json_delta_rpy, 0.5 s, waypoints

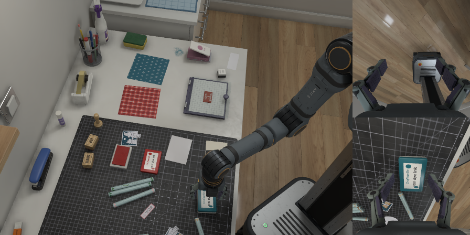R 471 -248 41, 0 -1 -100, -80 60 0, 78. L 532 217 38, 0 0 -100, 0 -100 0, 106. Camera 871 55 1192, -36 -44 -82, -81 59 4

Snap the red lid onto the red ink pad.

{"right": {"position": {"x": 32.8, "y": -92.0, "z": 30.1}, "rotation": {"roll": -13.8, "pitch": -2.6, "yaw": 32.1}, "grip": 0.86}, "left": {"position": {"x": -0.2, "y": 0.3, "z": -0.2}}}
